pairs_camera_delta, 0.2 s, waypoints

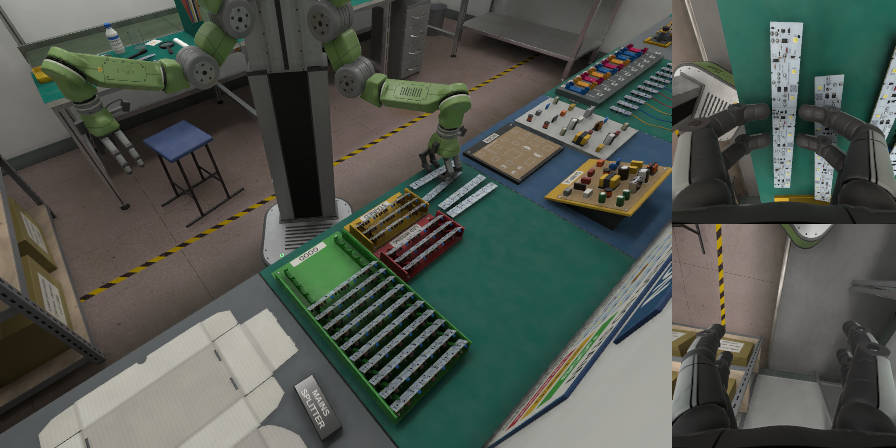R -615 -191 995, 4 67 74, 78 44 -44, 126, tips 18 -74 147, 18 74 147, -18 74 147, -18 -74 147. L 328 -162 1121, 5 67 74, 58 58 -56, 27, tips 18 22 131, 18 -22 130, -18 -22 131, -18 22 131. Base. Camera 736, -4 -67 -74

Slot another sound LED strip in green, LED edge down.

R: position x=+0 y=+0 z=+0 rotation rx=-0.1 ry=+0.0 rz=+0.0 | L: position x=+0 y=+0 z=+0 rotation rx=-0.2 ry=-0.1 rz=+0.1 grip=-1 thumb thumb_x=+0 thumb_y=-2 thumb_z=+0 index index_x=+0 index_y=+2 index_z=+0 middle middle_x=+0 middle_y=+2 middle_z=+0 ring ring_x=+0 ring_y=-2 ring_z=+0 | base forward=+0 left=+0 turn_left=+0.0
